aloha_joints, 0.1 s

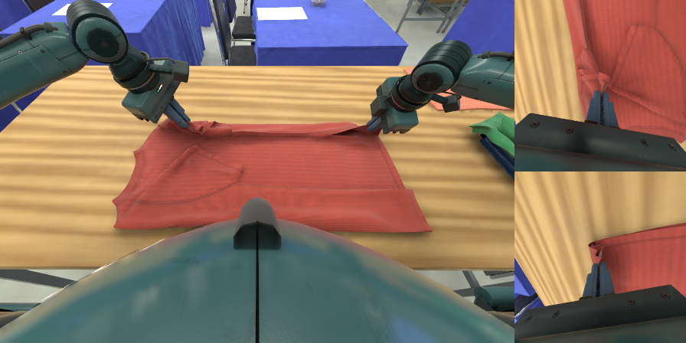R joints 91 62 -96 108 71 -70 139, 515 -300 851, 38 -2 -92, -92 -1 -38, 2. L joints 80 52 -73 111 83 -82 -55, 477 171 900, 23 -24 -94, -88 36 -31, 3. Torso joints 298. Base. Head 0 54. Camera 102 0 1216, 59 0 -81, 0 -100 0
[1.391, 0.904, -1.271, 1.936, 1.451, -1.423, -0.966, 0.03, 1.585, 1.088, -1.683, 1.882, 1.235, -1.223, 2.429, 0.02, 0.298, 0.000, 0.000, 0.000, 0.000, 0.942]

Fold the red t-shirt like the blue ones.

[1.358, 0.965, -1.268, 2.039, 1.449, -1.392, -1.050, 0.00, 1.572, 1.131, -1.693, 1.955, 1.160, -1.187, 2.483, 0.01, 0.297, 0.000, 0.000, 0.000, 0.002, 0.942]
